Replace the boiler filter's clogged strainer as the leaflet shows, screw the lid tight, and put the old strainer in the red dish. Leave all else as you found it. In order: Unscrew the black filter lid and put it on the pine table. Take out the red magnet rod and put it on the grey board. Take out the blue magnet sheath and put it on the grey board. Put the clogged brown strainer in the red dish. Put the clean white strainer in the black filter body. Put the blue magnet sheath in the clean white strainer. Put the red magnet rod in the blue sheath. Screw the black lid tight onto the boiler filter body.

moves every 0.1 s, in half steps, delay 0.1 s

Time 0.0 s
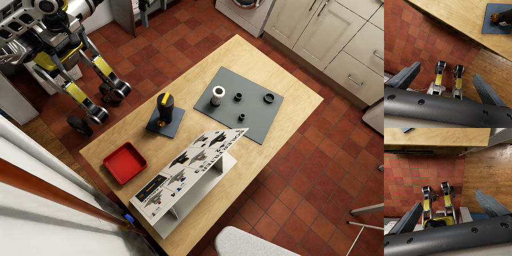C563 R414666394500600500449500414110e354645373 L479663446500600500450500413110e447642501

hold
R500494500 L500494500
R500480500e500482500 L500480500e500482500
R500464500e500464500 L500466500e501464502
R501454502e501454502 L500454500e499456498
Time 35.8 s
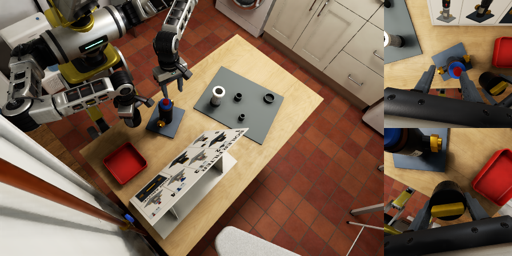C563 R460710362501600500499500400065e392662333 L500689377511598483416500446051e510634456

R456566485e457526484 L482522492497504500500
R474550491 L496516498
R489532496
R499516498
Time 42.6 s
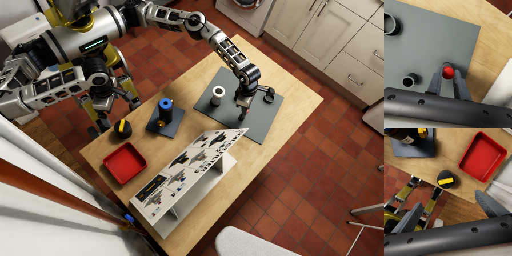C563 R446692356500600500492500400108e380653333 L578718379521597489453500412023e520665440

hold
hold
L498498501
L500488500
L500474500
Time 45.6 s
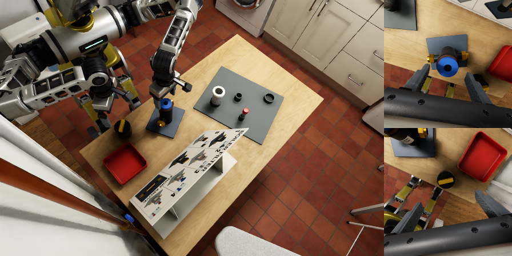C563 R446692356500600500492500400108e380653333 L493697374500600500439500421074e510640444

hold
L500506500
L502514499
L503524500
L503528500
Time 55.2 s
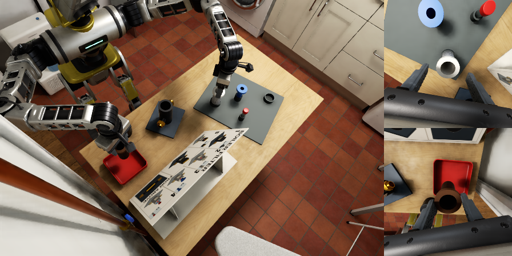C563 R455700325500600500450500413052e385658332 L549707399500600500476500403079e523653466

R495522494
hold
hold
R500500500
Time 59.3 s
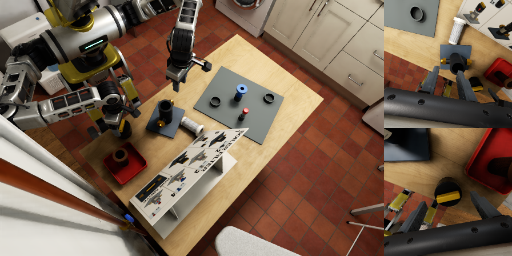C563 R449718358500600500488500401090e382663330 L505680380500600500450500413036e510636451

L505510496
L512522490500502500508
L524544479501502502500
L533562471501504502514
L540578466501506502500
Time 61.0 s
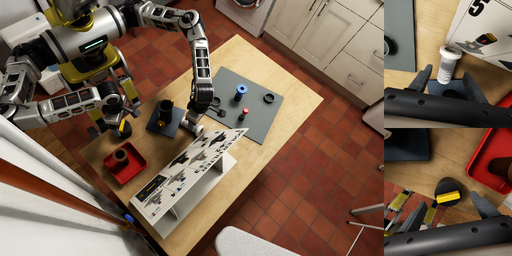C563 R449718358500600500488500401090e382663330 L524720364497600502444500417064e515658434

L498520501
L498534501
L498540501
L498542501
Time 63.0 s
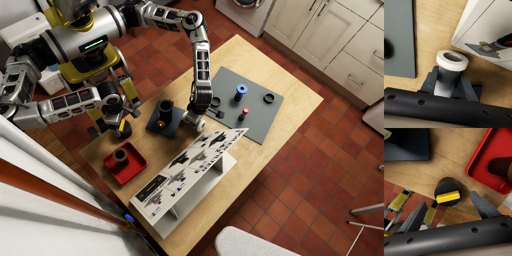C563 R449718357500600500488500401090e382663330 L525728369497600502444500417038e518662437

L509496582
L491500582
L471502574
L457502563
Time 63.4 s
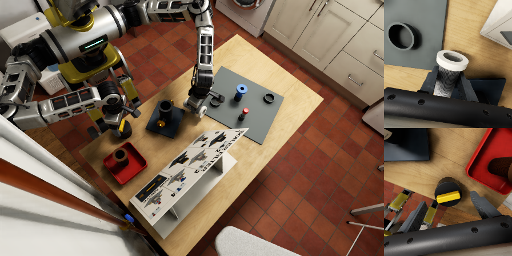C563 R449718358500600500488500401090e382663330 L525728386497600502444500417038e523658453

L450504556e503488547
L448504553
L457510542
L474522525
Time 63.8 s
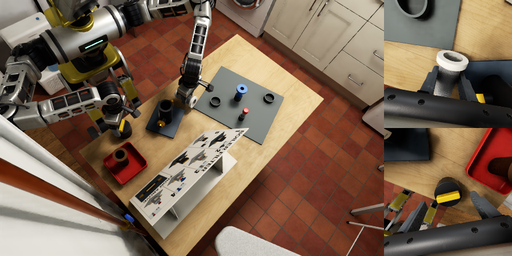C563 R449718358500600500488500401090e382663330 L514728398497600502444500417038e524656465

L489530512
L495526504
L498514501
L500506500
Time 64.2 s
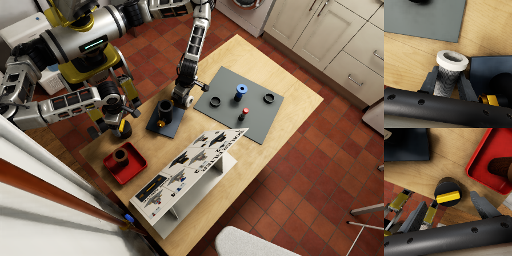C563 R449718358500600500488500401090e382663330 L512734400496600502444500417038e525658467

hold
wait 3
L502500499
hold
hold
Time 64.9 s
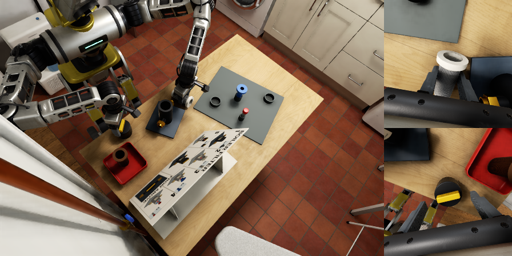C563 R449718358500600500488500401090e382663330 L512734400497600502444500417038e525658467

hold
L499500498500500500538
hold
hold
hold
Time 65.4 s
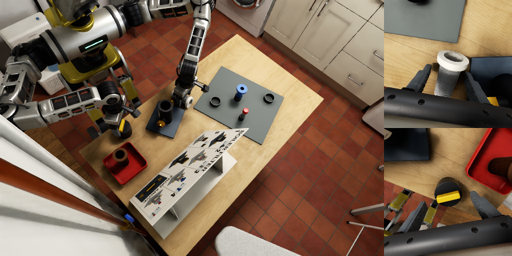C563 R449718358500600500488500401090e382663330 L512734400497600502444500417076e525658467

L502500499503500503500
L506500498506500510500
L510500494513500518500
L512502492518500524500
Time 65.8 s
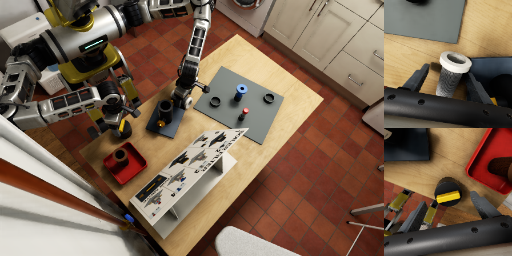C563 R449718358500600500488500401090e382663330 L512734400493600504444500417076e525658466

L513500491521500527500
L513498491519500528500
L513498491519500528500
L515498490520500530500
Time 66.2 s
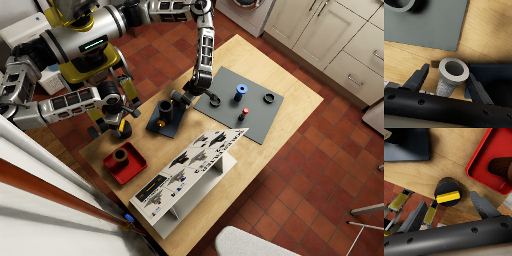C563 R449718358500600500488500401090e382663330 L515734398474595518444500417076e525663458

L515498490522500529500
L515498490521500527500
L512498490516500525500
L509498492514498522500
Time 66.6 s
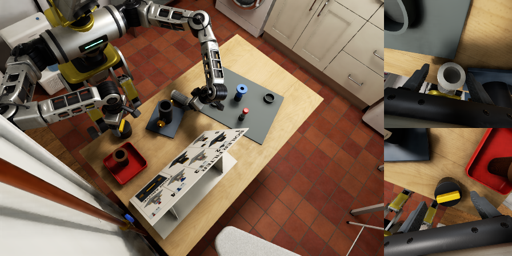C563 R449718358500600500488500401090e382663330 L518733396454583531444500417076e523670445

L506498495510500515500
hold
hold
hold
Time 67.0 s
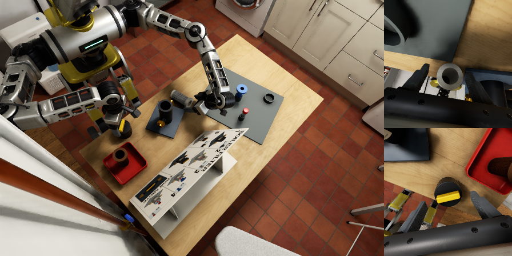C563 R449718357500600500488500401090e382663330 L520733394445575537444500417076e521675438

L499500498
L496500495500502500500
L496500493500504500500
L498500494
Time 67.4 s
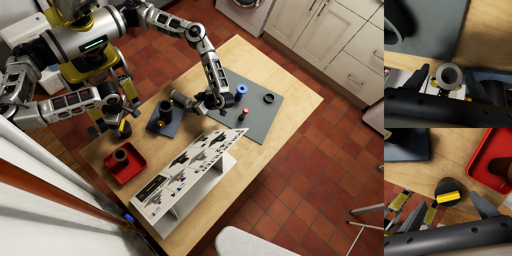C563 R449718358500600500488500401090e382663330 L519733394446575538443500418076e521675438

L497500497
hold
hold
L500500500500500500460
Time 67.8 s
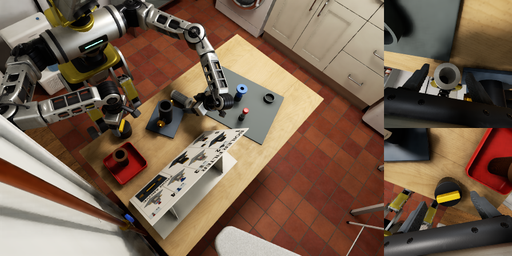C563 R449718358500600500488500401090e382663330 L519733393446575538442500418076e520675437

L500500500500500500460
L500500500500500500460
L500500500500500500490
L500500500500500500490
L500500500500500500490
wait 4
L500488500499500498500
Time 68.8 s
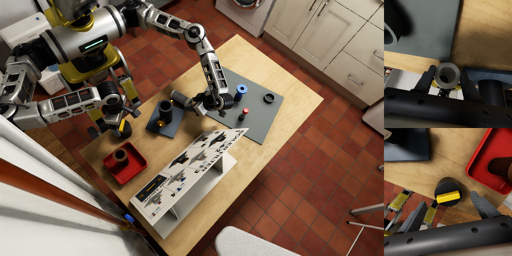C563 R449718358500600500488500401090e382663330 L519733393446575538442500418051e520675437

L500474500499502496500e500476506
L502452499494504490500e502456514
L502436499489506483500e503442529
L503432497482508479500
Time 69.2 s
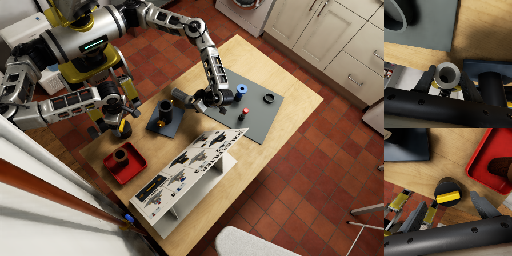C563 R449718357500600500488500401090e382663330 L519725393451579536441500420051e520670438

L500436497481508477500
L500436494479510476500
L500436494478510474500
L500434494478510474500
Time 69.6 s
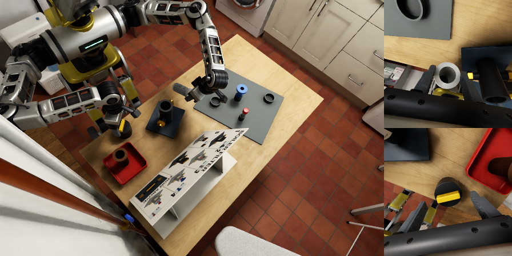C563 R449718358500600500488500401090e382663330 L519711392469591526435500424051e521658447

L500436494476510475500e490452540
L499438493476510475500
L495442491476508475500
L490446488475508477500
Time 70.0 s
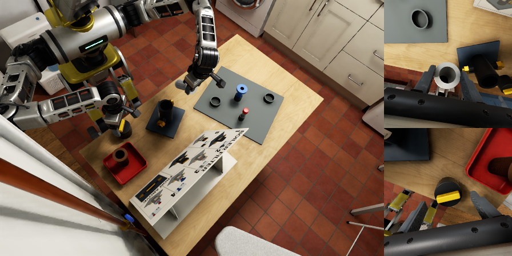C563 R449718358500600500488500401090e382663330 L519698391489599511430500429051e519648455

L484452485475510477500
L480456483475510477500
L474462482473510478500
L469466479473510478500
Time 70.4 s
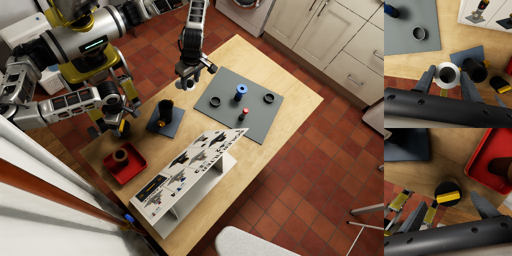C563 R449718357500600500488500401090e382663330 L515688387507600493425500434051e517642462

L466470476473510478500e488476520
L464474473472510479500e487478516
L461478473472510479500e489482515
L459478474472510479500
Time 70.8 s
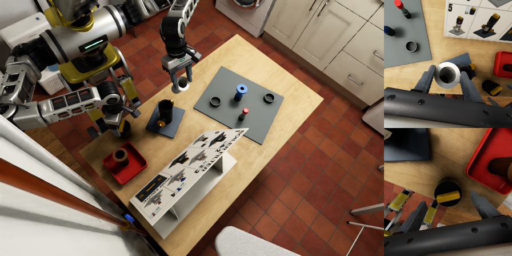C563 R449718358500600500488500401090e382663330 L508682382521594472420500439051e515637467

L458476473473510481500
L457478471472510482500
L458480473470510483500
L462494477474508485500
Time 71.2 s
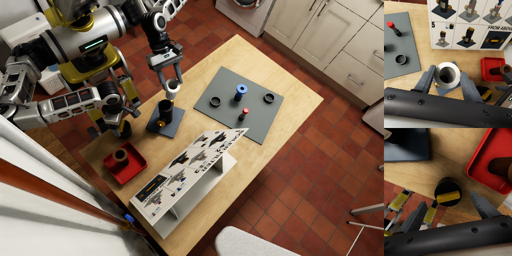C563 R449718358500600500488500401090e382663330 L499677376532581451416500445051e512634468

L469510482480506488500
L481524490488504492500e496496495
L493526498e499500498
L500516500e502502499
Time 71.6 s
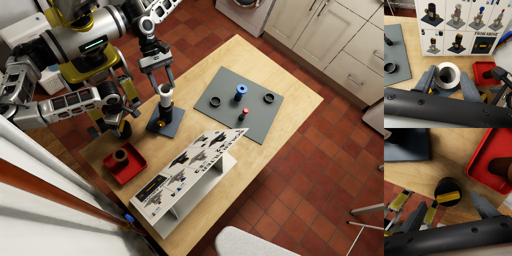C563 R449718357500600500488500401090e382663330 L493679373536572440414500449051e511633467

hold
hold
hold
L500506500
L500514500
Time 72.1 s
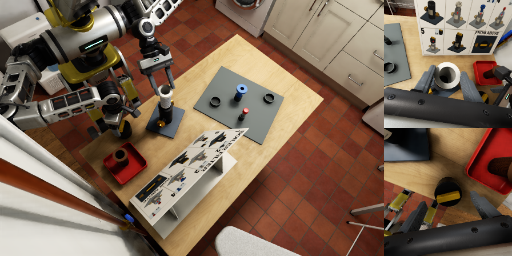C563 R449718358500600500488500401090e382663330 L493681373536572440414500449051e511633467

L500520500
L500522500
L500528500
L500536500
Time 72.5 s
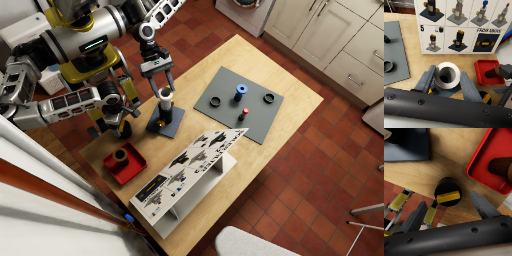C563 R449718358500600500488500401090e382663330 L493685373536572440414500449051e512634466

L500546500
L500554500
L500558500e508514482
L500556500500502500500e508514482
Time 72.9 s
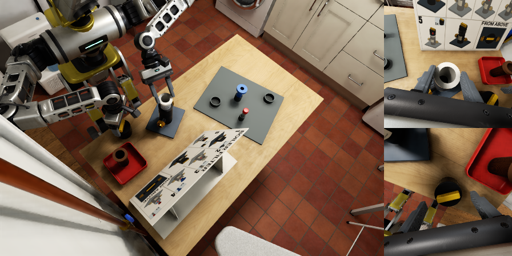C563 R449718358500600500488500401090e382663330 L493696373536572440414500449051e514637463

L500544500e507514484
L500532500e505512488
L500518500e502506493
hold
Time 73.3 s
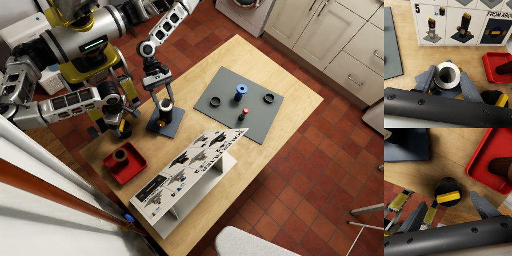C563 R449718358500600500488500401090e382663330 L493705373535572440414500449051e515640460

hold
hold
L500500500500500500522
hold
hold
